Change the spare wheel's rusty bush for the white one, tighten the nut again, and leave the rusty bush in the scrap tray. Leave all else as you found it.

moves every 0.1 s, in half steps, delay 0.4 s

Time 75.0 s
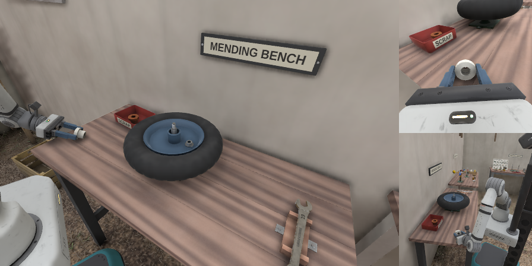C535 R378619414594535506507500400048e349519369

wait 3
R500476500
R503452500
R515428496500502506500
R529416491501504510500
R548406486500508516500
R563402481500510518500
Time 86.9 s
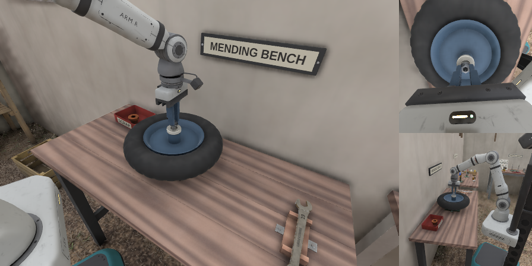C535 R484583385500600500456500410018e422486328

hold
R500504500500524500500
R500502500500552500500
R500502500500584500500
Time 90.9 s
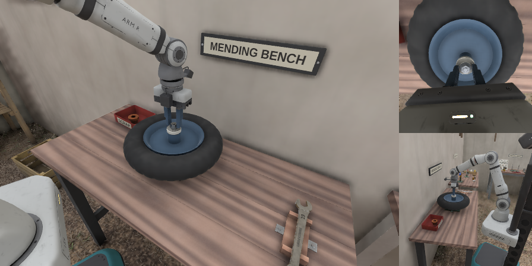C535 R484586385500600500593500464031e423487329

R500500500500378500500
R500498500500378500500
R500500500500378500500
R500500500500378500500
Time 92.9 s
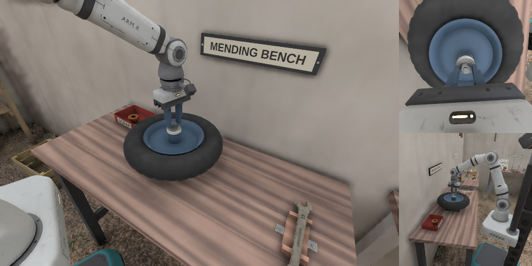C535 R484585385500600500439500421031e423486328

hold
R500500500500500500500
hold
hold
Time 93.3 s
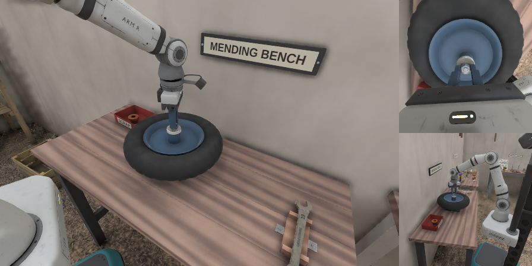C535 R484586385500600500494500400020e423487328

hold
R500500500500544500500
R500500500500588500500
R500500500500612500500
R500500500500618500500
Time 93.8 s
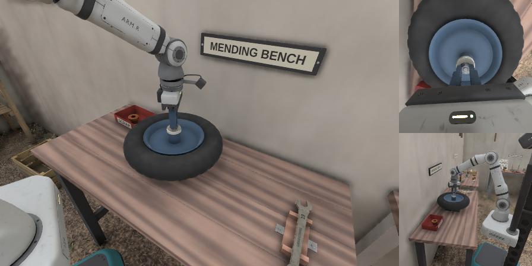C535 R484586385500600500495500400018e423486328

R500500500500622500500
R500500500500622500500
R500500500500622500500
R500500500500622500500
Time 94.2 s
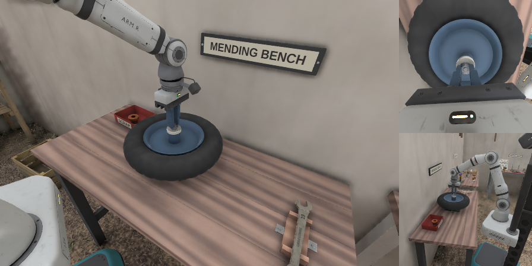C535 R484586385500600500437500422018e423486328

R500500500500622500500
R500500500500622500500
R500500500500622500500
R500500500500622500500
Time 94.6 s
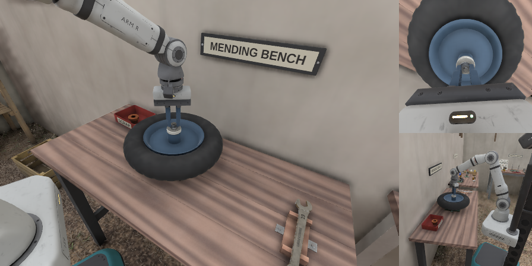C535 R484586385500600500400500500018e422486328

R500500500500622500500
R500500500500622500500
R500500500502622499500
R500500500502622499500
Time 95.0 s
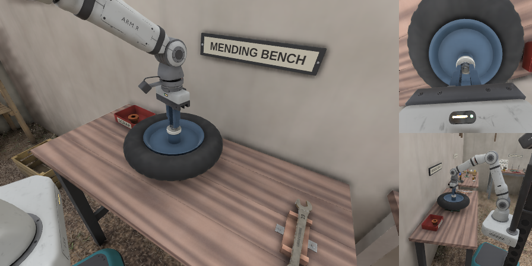C535 R484586385500600500437501577018e422486328

R500500500500622500500
R500500500501622502500
R500500500500622500500
R500500500500622500500
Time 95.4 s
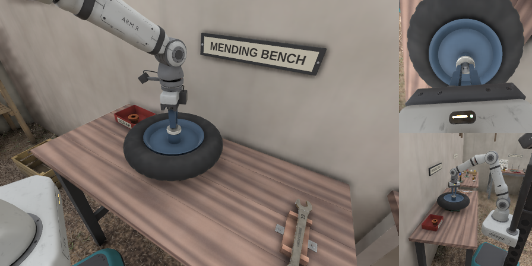C535 R484586385500600500520500598018e422486328

R500500500502622499500
R500500500500622500500
R500500500500616500500
R500500500502604499500
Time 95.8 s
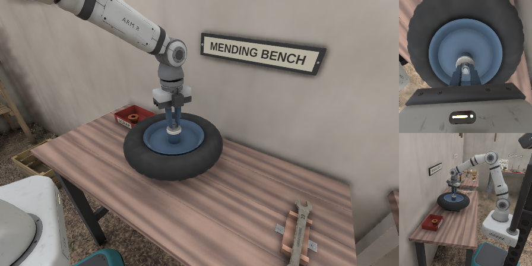C535 R484586385500600499589500546018e423487329

R500500500500564500500
R500500500500524500500
hold
hold
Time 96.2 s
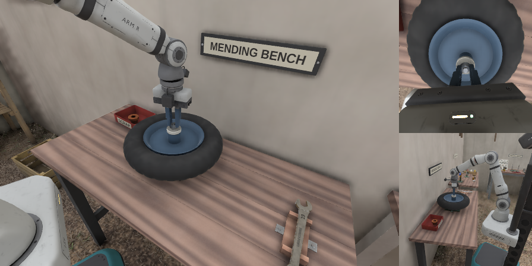C535 R484586385500600500593500463018e423487329

R500500500500500500513
hold
hold
hold
R500500500500494500500
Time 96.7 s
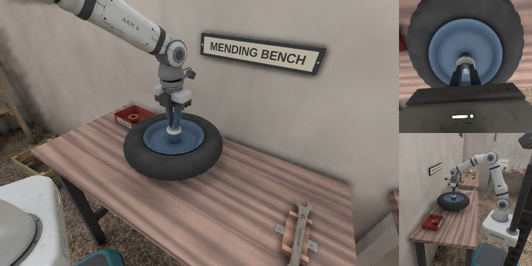C535 R484586385500600500584500446018e423487328

R500500500500456500500
R500498500500416500500
R500498500500392500500
R500500500500382500500
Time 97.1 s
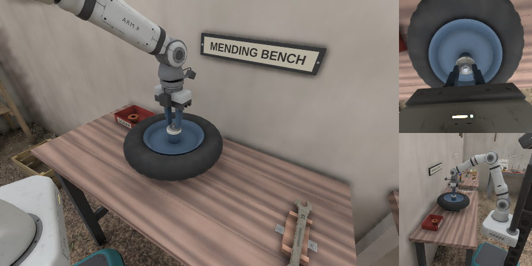C535 R484586385500600500584500446031e423487328

R500500500500378500500
R499500498500378500500
R499498498500378500500
R500500500500378500500
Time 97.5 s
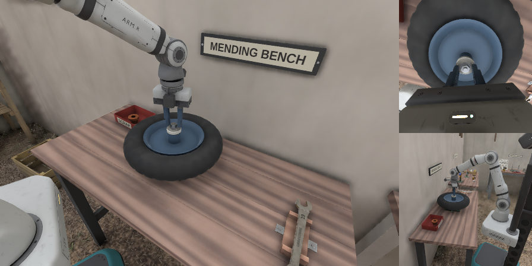C535 R484586385500600500600500494031e423487329

R500500500500378500500
R500500500500378500500
R500498500500378500500
R500500500500378500500
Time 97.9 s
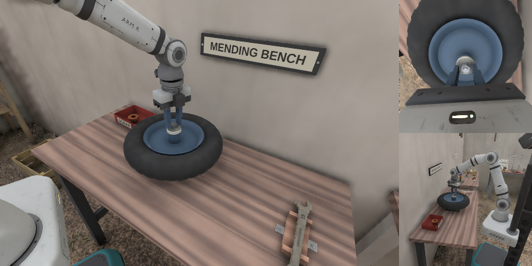C535 R484586385500600500568500574031e423486328

R500500500500378500500
R500500500500378500500
R500500500500378500500
R500500500500378500500
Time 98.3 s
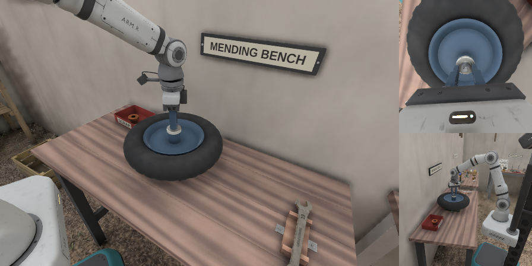C535 R484586385500600500485500599031e423486328

R500500500500378500500
R500500500499378498500
R499500498499378498500
R499498498500378500500
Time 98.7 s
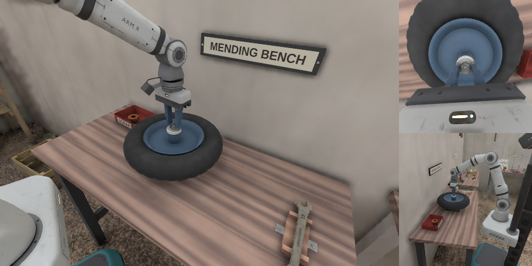C535 R484586385500600500414500551031e423486328

R500498500500378500500
R500500500500380500500
R500500500500384500500
R500500500500396500469
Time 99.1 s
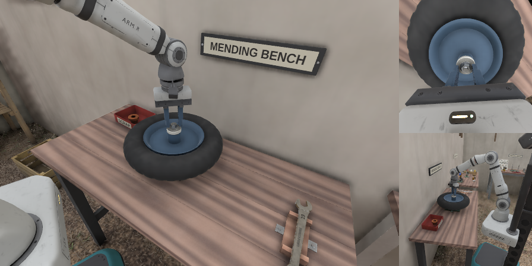C535 R484586385500600500406500465031e423487329

R500500500500436500500
R500500500500476500500
hold
hold
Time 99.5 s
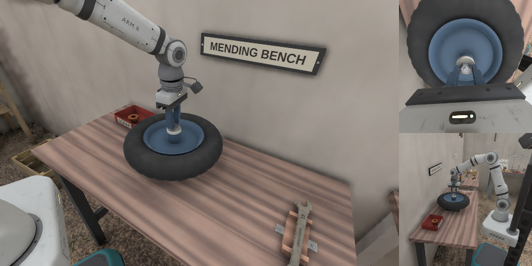C535 R484586385500600500467500406031e423487328

hold
hold
hold
R500500500500544500500
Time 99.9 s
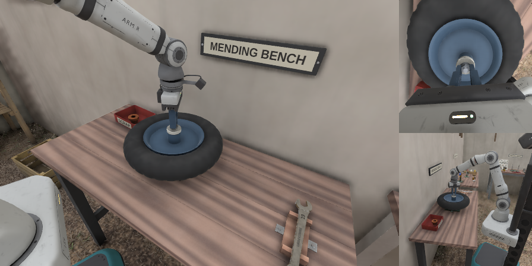C535 R484586385500600500495500400018e423487329

R500500500500588500500
R500500500500612500500
R500500500500618500500
R500500500500622500500
R500500500500622500500
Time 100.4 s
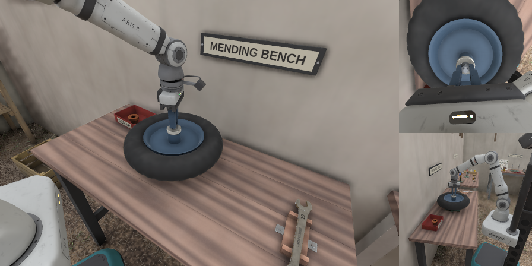C535 R484586385500600500474500403018e423487329

R500500500500622500500
R500500500500622500500
R500500500500622500500
R500500500500622500500
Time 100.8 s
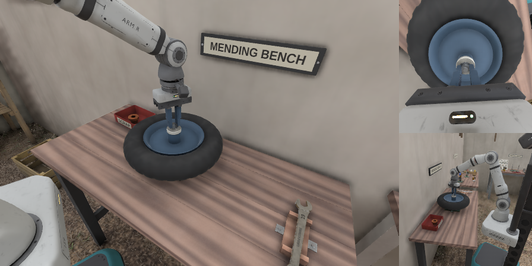C535 R484586385500600500410500457018e423487328

R500500500500622500500
R500500500500622500500
R500500500500622500500
R500500500500622500500
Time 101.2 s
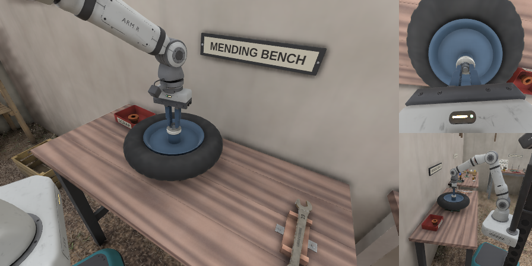C535 R484586385500600500410500543018e423487328

R500500500500622500500
R500500500500622500500
R500500500500622500500
R500500500500622500500
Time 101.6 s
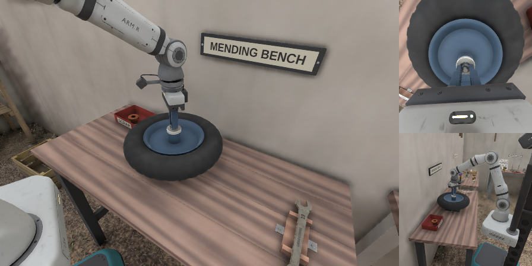C535 R484586385500600500476500597018e423487328

R500500500500622500500
R500500500500622500500
R500500500500622500500
R500500500500622500500
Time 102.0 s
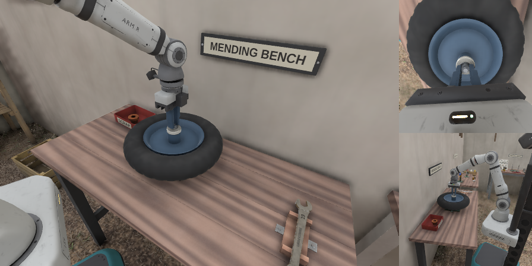C535 R484586385500600500561500580018e423487329

R500500500500616500500
R500500500500604500500
R500500500500564500500
R500500500500524500500
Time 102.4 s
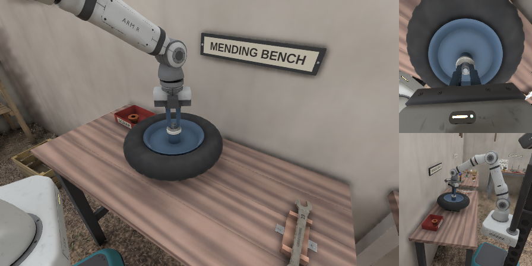C535 R484586385500600500600500503018e423487329

hold
hold
R500500500500500500513
hold
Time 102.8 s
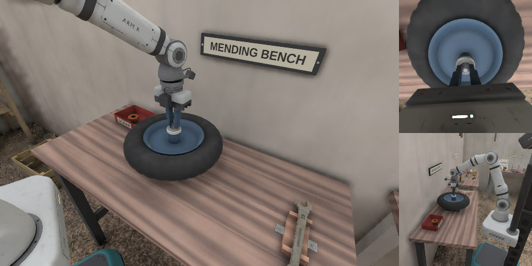C535 R484586385500600500584500446018e423487329

hold
hold
hold
hold
R500498500500494500500
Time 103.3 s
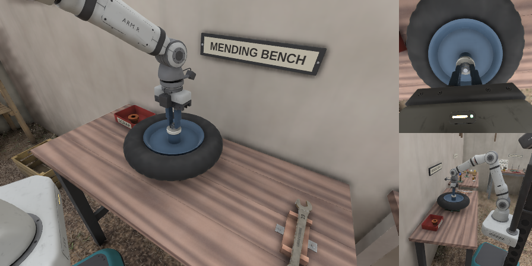C535 R484586385500600500584500446025e423487329

R500498500500456500500
R500500500500416500500
R500500500500392500500
R500500500500382500500
R500500500500378500500
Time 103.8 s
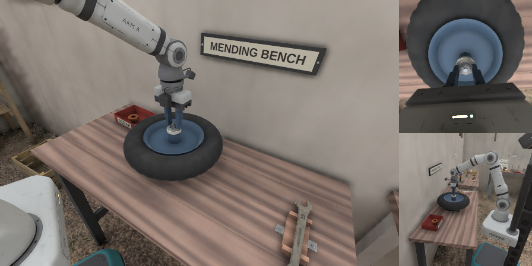C535 R484586385500600500587500450031e423487329

R499500498500378500500
R499500498500378500500
R500498500500378500500
R500498500500378500500
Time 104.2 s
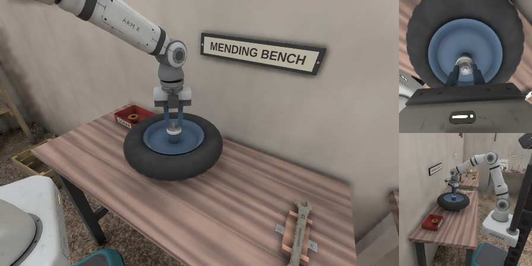C535 R484586385500600500596500527031e423487329

R500500500500378500500
R500500500500378500500
R500500500500378500500
R500500500500378500500
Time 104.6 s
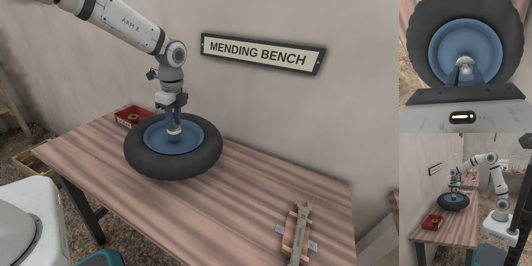C535 R484586385500600500540500592031e423487328

R500500500500378500500
R500500500500378500500
R500500500499378498500
R500498500499378498500
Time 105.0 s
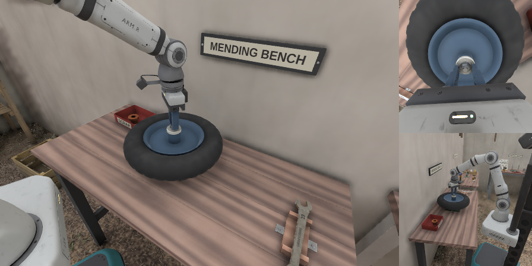C535 R484586385500600500454500589031e423486328

R500498500500378500500
R500500500500378500500
R499500498500378500500
R499500498500378500500
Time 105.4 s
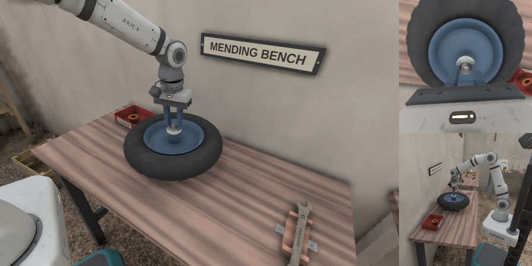C535 R484586385500600500402500520031e423487329

R500500500500380500500
R500500500500384500500
R500500500500396500469
R500498500500436500500
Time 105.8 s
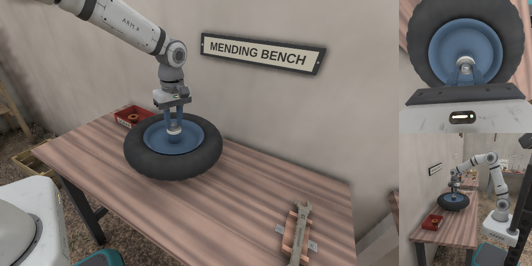C535 R484586385500600500423500436031e423487329

R500500500502476499500
R500500500
R500500500500500500500
R500498500
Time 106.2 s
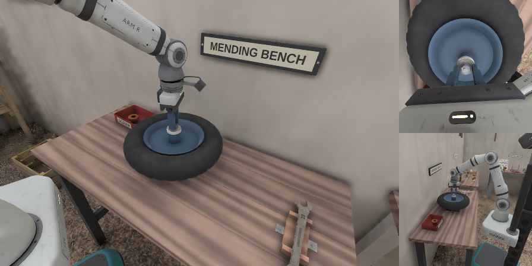C535 R484586385500600500490500400031e423487329

hold
hold
hold
hold
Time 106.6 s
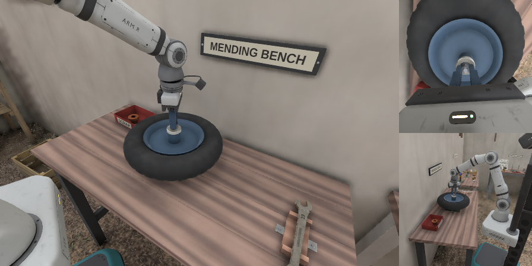C535 R484586385500600500495500400018e423487329

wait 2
R500496500500544500500
R500496500500588500500
R500498500500612500500
R500498500500618500500
R500498500500622500500
R500498500500622500500
R500498500500622500500
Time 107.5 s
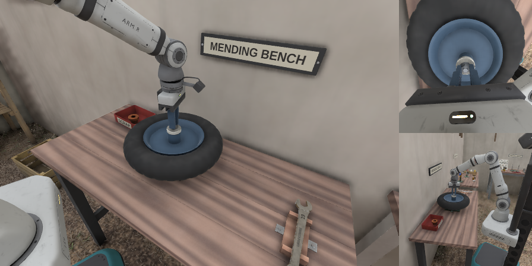C535 R484586385500600500465500406018e423487328

R500498500500622500500
R500498500500622500500
R500498500500622500500
R500498500500622500500
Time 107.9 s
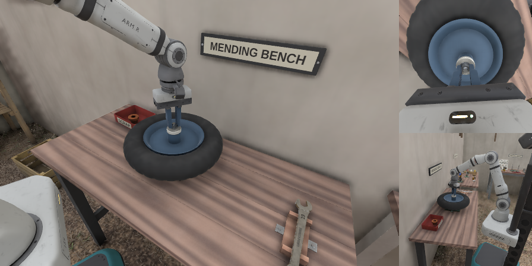C535 R484586385500600500406500467018e423487328

R500498500500622500500
R500498500500622500500
R500498500502622499500
R500498500502622499500
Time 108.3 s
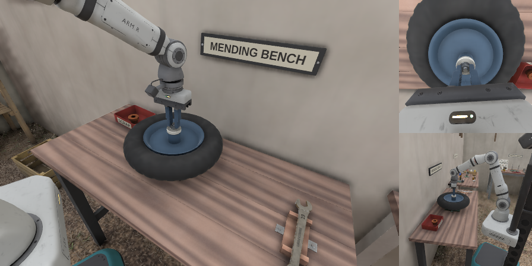C535 R484586385500600500415500552018e423487329

R500498500500622500500
R500498500500622500500
R500498500502622499500
R500498500502622499500
